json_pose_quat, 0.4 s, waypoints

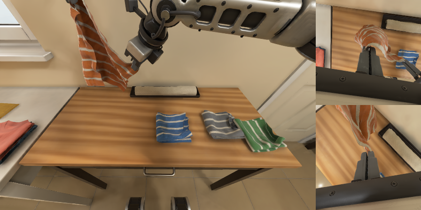R 481 75 1081, 40 46 -79, 84 -53 12, 2. L 545 240 1249, 29 6 -96, -10 -99 -9, 2. Base. Head 0 46. Camera 121 0 1260, 70 0 -72, 0 -100 0
{"right": {"position": [0.481, 0.075, 1.081], "rotation": [0.104, -0.818, -0.476, -0.305], "gripper": 0.002}, "left": {"position": [0.545, 0.240, 1.249], "rotation": [0.039, -0.987, 0.055, -0.144], "gripper": 0.002}, "base": [0.000, 0.000, 0.000], "head": [-0.001, 0.799]}

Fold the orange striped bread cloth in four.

{"right": {"position": [0.483, 0.066, 1.091], "rotation": [0.073, -0.803, -0.533, -0.255], "gripper": 0.000}, "left": {"position": [0.538, 0.261, 1.235], "rotation": [0.065, -0.970, 0.192, -0.137]}}
